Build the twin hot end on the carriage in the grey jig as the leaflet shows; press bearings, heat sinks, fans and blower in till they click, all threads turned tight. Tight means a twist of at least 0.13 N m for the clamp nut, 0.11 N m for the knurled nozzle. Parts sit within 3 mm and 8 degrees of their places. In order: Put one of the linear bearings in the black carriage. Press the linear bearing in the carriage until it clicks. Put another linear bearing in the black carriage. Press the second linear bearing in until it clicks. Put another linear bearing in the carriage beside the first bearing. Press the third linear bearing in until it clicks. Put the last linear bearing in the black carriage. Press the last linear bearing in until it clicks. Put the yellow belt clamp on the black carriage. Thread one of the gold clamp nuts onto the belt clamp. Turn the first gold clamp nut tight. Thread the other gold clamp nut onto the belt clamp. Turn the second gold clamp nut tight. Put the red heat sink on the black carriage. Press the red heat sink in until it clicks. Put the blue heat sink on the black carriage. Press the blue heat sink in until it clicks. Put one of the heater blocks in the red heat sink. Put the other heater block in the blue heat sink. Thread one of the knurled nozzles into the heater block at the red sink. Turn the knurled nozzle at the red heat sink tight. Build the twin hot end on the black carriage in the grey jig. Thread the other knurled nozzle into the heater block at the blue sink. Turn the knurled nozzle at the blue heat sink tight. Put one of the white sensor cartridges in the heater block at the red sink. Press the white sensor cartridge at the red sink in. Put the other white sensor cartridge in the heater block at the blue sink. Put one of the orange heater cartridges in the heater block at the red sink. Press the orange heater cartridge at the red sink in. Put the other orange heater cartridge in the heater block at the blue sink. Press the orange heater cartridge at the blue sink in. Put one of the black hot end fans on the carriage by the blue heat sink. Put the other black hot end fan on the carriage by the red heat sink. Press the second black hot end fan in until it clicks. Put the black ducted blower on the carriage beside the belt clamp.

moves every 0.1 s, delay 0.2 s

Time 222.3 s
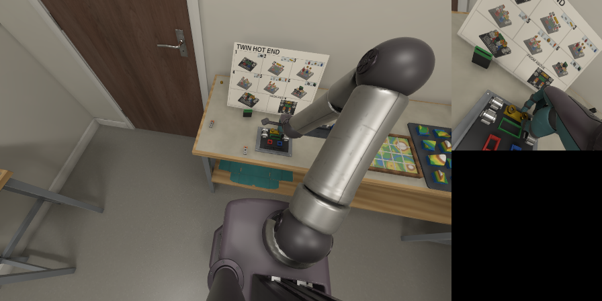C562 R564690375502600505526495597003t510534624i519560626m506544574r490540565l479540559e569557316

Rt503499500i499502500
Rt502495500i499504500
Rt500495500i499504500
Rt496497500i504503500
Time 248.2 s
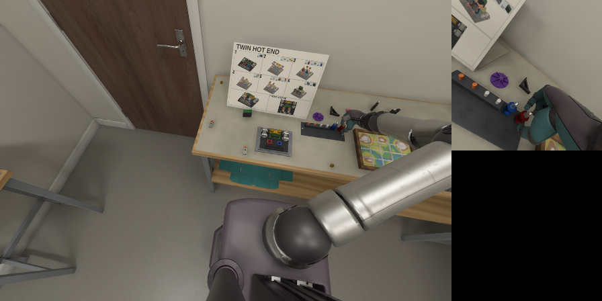C562 R644688378501600505519495598018t515524624i515569625m507543574r490540566l479539560e616578288

Rt500506500i500495500
Ri500495500
Rt500503499
Rt501509497i502491497m500500498r500501498l500501499
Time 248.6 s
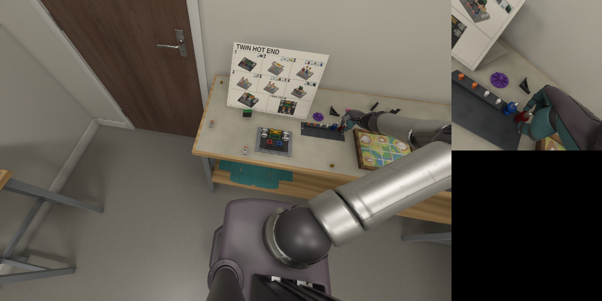C562 R644688378501600505519495598010t515529625i515564626m507543574r490540566l479539560e616578288

Rt502515495i503485495m500500497r500500497l501500497
Rt502518494i503483493m500500497
Rt502518494i503483494m500500497r500500497l501500497
Ri502483494m500500497r500500497
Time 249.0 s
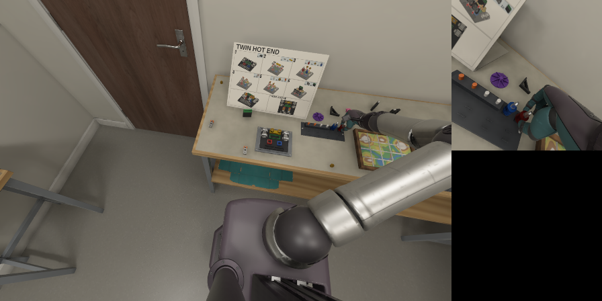C562 R644688378501600505519495598008t515530624i516562626m507543573r490540564l479539558e616578288

Rm500500497l500500498
Rt501512497i501488496m500500497r500500497l500500498
Rt501507498i501492498m500500497l500500498
Rm500500497r500501497l500501498
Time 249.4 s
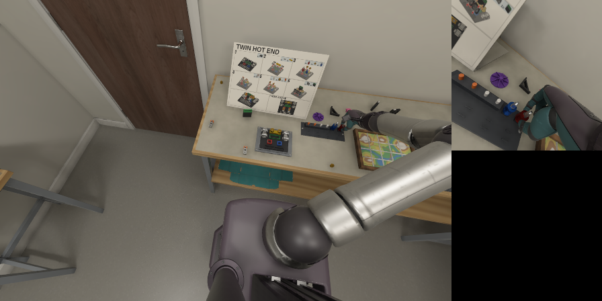C562 R644688378501600505519495598007t515531624i515562625m507544569r490540561l479539555e616578288

Rt501508498m500500497
Rm500501498l500501499
hold
Rm500501499r500501499l500501499
hold
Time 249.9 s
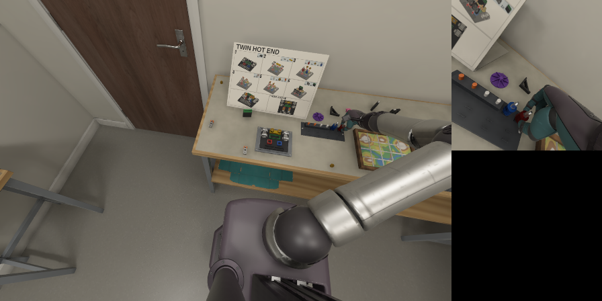C562 R644688378501600505519495598009t515530624i515562625m507544564r490541558l478540553e616578288

hold
R499492499r500502499
R499484499
R499475499
R496469499
R487461497
